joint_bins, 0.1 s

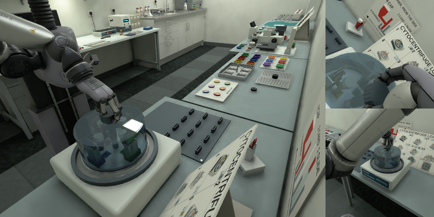R joints 153 38 30 125 -95 -41 74, 474 -108 214, -1 1 -100, 100 8 -1, 38, tips 12 14 104, 20 64 105, 5 66 106, -8 36 47. Torso joints 722. Base. Camera 853 -355 489, -52 67 -52, 81 59 -5

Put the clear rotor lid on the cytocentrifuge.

124 111 133 119 144 106 162 73 128 128 128 128 128 128 128 128 128 128 128 128 128 128 128 128
